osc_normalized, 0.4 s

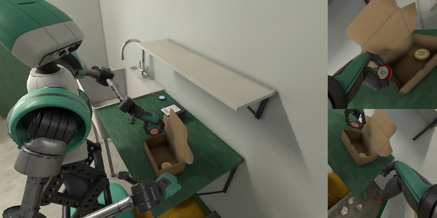R 308 -354 154, 12 7 -99, 85 51 14, 47, tips 15 16 124, 24 78 125, 7 78 125, -10 40 66, -21 39 59. L 397 -2 120, 15 -4 -99, -96 25 -16, 49, tips 15 -15 124, 24 -78 125, 6 -79 125, -10 -43 56, -22 -42 51. Base. Camera 136 -680 807, 33 73 -59, 92 -38 5

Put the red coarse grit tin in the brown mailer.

[0.000, 0.000, 0.000, 0.000, 0.000, 0.000, 0.02, 0.000, 0.000, 0.000, 0.000, 0.000, 0.000, 0.000, 0.000, 0.000, 0.000, 0.000, 0.000, 0.000, 0.000, 0.000, 0.020, -0.554, -0.024, 0.014, 0.068, 0.369, 0.30, 0.000, 0.000, 0.000, 0.000, 0.000, 0.000, 0.000, 0.000, 0.000, 0.000, 0.000, 0.000, 0.000, 0.000, 0.000, 0.000, 0.000, 0.000]
